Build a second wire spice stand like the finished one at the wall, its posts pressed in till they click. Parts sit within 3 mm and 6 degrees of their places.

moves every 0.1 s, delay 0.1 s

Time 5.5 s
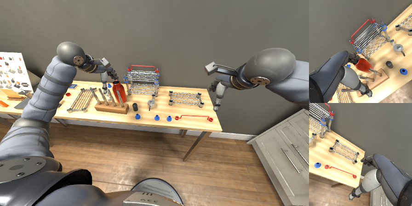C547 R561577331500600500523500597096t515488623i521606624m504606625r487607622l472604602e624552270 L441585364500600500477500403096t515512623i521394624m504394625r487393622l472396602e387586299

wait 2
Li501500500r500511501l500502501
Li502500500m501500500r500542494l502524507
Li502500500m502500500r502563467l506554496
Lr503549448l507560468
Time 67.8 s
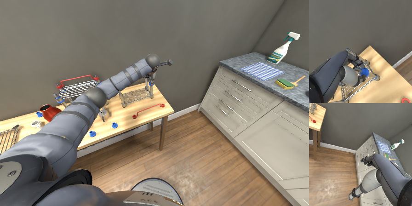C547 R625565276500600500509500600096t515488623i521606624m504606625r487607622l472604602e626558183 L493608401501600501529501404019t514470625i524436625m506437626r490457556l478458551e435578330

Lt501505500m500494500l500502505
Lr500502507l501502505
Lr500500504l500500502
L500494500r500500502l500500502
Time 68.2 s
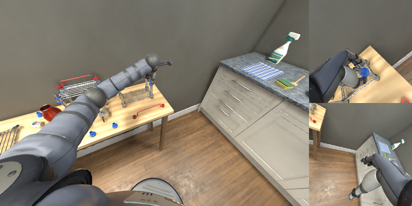C547 R625565276500600500509500600096t515488623i521606624m504606625r487607622l472604602e626558183 L493608401501600501529501404030t515476625i524430625m506431626r490459562l479461556e435578330

L500485500r500500502l500500502
L500476499
L500469499r500500502l501500502
L497470497499501500500r500500502
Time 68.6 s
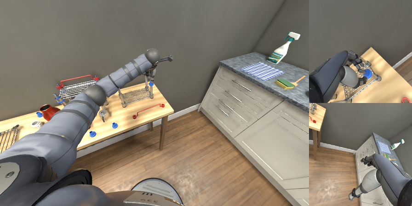C547 R625565276500600500509500600096t515488623i521606624m504606625r487607622l472604602e626558183 L493600400501600501529501404031t515476625i524430625m506431626r490459564l478461558e436576330

L493477494499503501500
L484484487500507501500r500501501l500500501
L474489478500512500500e460502492
L465496468500516500500e446506485
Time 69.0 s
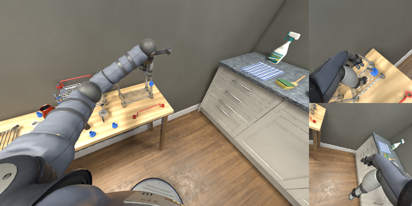C547 R625565276500600500509500600096t515488623i521606624m504606625r487607622l472604602e626558183 L488591396500600501521501402031t515476625i524430625m506431626r490460566l479461559e431572331

L459503460499519500500e438509476
L457512455499520500500
L459521453499521500500
L461527453499521500500
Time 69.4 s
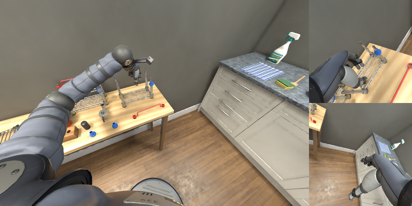C547 R625565276500600500509500600096t515488623i521606624m504606625r487607622l472604602e626558183 L471593379500600501493501400031t515476625i524430625m506431626r490460566l479461560e406575321

L462528454498521500500
L463529454498522500500
L464531454499522500500
L465531454499521500500
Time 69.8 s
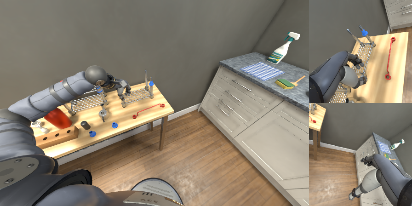C547 R625565276500600500509500600096t515488623i521606624m504606625r487607622l472604602e626558183 L455606358500600500462500408031t515476625i524430625m506431626r490460566l479461560e380574298

L466531456499520500500
L470530462499517499500
L475527470500514499500
L483523479500510500500
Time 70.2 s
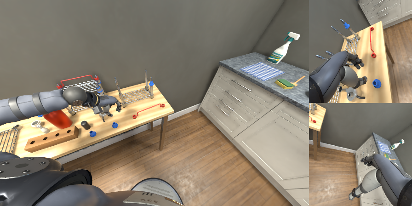C547 R625565276500600500509500600096t515488623i521606624m504606625r487607622l472604602e626558184 L441619341500600500438500422031t515476625i524430625m506431626r490460566l479461560e366553274

L490519488499506500500
L495512495
L498505498
hold
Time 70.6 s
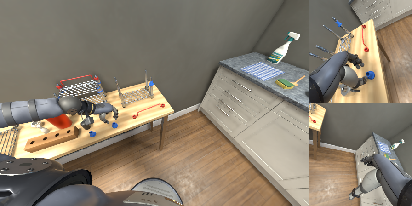C547 R625565276500600500509500600096t515488623i521606624m504606625r487607622l472604602e626558183 L437626336500600500432499427031t515476625i524430625m506431626r490460566l479461560e365546270

hold
L500500501
L500505502
L501511503501500499500
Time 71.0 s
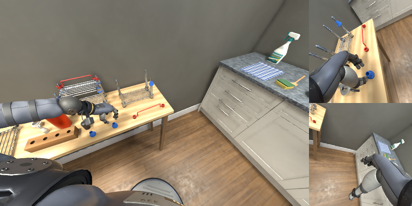C547 R625565276500600500509500600096t515488623i521606624m504606625r487607622l472604602e626558184 L437626336500600500432499427031t515476625i524430625m506431626r490460566l479461560e365546270

L501518502
L500522501
L500521500
L500516500t500494500i499504500m500505500
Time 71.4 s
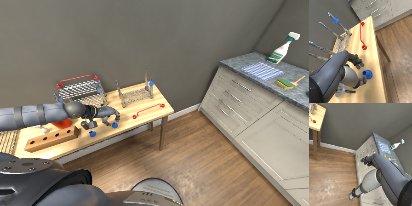C547 R625565276500600500509500600096t515488623i521606624m504606625r487607622l472604602e626558183 L437634336501600500432501427031t515476625i524430625m506431626r490460566l479461560e366550272

L500513499i499505500m500506500
L500511500t500494500i500505500m500506500
L500506500t500495500i500505500m500506500
Lt500495500i500505500m500506500
